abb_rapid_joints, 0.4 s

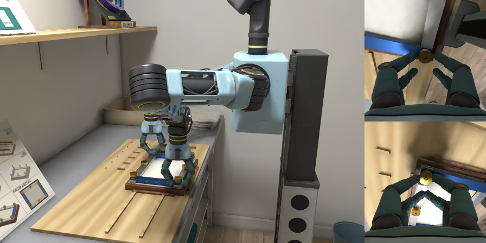R joints 67 34 -83 101 -109 87 52, 446 -102 889, -1 0 -100, -97 -24 0, 19, tips 18 -16 130, 19 19 131, -19 4 127, -19 -6 127. L joints 102 41 -127 137 -106 64 -72, 287 129 889, 0 0 -100, -98 -19 0, 32, tips 19 24 131, 19 -24 131, -19 -24 131, -19 24 131. Torso joints 735. Base. Camera 56 1143 1403, 20 -94 -29, -98 -21 0
T_ROB_R: MoveAbsJ [67.4,34.4,-83.1,100.7,-109.2,87.4,51.6], vmax, fine, tool0;
T_ROB_R: g_MoveTo 18.6;
T_ROB_R: Set_thumb [17.6,-15.8,130.5];
T_ROB_R: Set_index [18.6,19.0,131.1];
T_ROB_R: Set_middle [-18.6,4.2,126.7];
T_ROB_R: Set_ring [-18.6,-6.3,127.1];
T_ROB_L: MoveAbsJ [101.9,41.2,-127.2,137.3,-106.4,63.7,-71.8], vmax, fine, tool0;
T_ROB_L: g_MoveTo 32.0;
T_ROB_L: Set_thumb [18.8,24.0,131.0];
T_ROB_L: Set_index [18.6,-24.2,130.8];
T_ROB_L: Set_middle [-18.6,-24.1,131.2];
T_ROB_L: Set_ring [-18.6,24.3,131.0];
Set_torso [735.1];
Set_base [0.0,0.0,0.0];

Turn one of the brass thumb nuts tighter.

T_ROB_R: MoveAbsJ [66.2,33.6,-81.3,99.3,-110.0,88.2,68.1], vmax, fine, tool0;
T_ROB_R: g_MoveTo 2.8;
T_ROB_R: Set_thumb [18.5,4.7,120.9];
T_ROB_R: Set_index [18.6,-13.7,114.5];
T_ROB_R: Set_middle [-18.6,-13.5,116.0];
T_ROB_R: Set_ring [-18.6,11.3,116.6];
T_ROB_L: MoveAbsJ [101.9,41.1,-127.2,137.3,-106.3,63.7,-71.7], vmax, fine, tool0;
T_ROB_L: Set_thumb [18.8,24.0,131.1];
T_ROB_L: Set_index [18.6,-24.6,130.9];
T_ROB_L: Set_middle [-18.6,-23.8,131.2];
T_ROB_L: Set_ring [-18.6,23.9,131.2];
Set_base [-0.2,0.2,0.0];
